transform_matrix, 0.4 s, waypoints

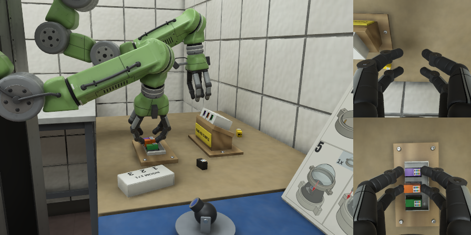R 337 50 50, -17 39 -90, 92 39 0, 27, tips 18 -21 147, 18 22 146, -18 22 146, -18 -22 146. L 470 293 131, 13 5 -99, -39 92 0, 30, tips 18 23 146, 18 -23 147, -18 -23 147, -18 23 147. Base. Camera 526 -749 303, -13 96 -24, 99 14 1
right matrix: -0.357 0.919 -0.166 0.337 0.832 0.393 0.392 0.050 0.425 0.002 -0.905 0.050; gripper: 0.027; thumb: 0.018 -0.021 0.147; index: 0.018 0.022 0.146; middle: -0.018 0.022 0.146; ring: -0.018 -0.022 0.146
left matrix: -0.911 -0.393 0.129 0.470 -0.389 0.920 0.054 0.293 -0.140 -0.001 -0.990 0.131; gripper: 0.030; thumb: 0.018 0.023 0.146; index: 0.018 -0.023 0.147; middle: -0.018 -0.023 0.147; ring: -0.018 0.023 0.147
base: 0.000 0.000 0.000

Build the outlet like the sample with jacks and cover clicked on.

right matrix: -0.356 0.920 -0.166 0.339 0.832 0.393 0.392 0.050 0.425 0.001 -0.905 0.047; thumb: 0.018 -0.021 0.146; middle: -0.018 0.017 0.145; ring: -0.018 -0.017 0.146
left matrix: -0.910 -0.393 0.130 0.470 -0.390 0.919 0.054 0.293 -0.141 -0.001 -0.990 0.131; ring: -0.018 0.024 0.146
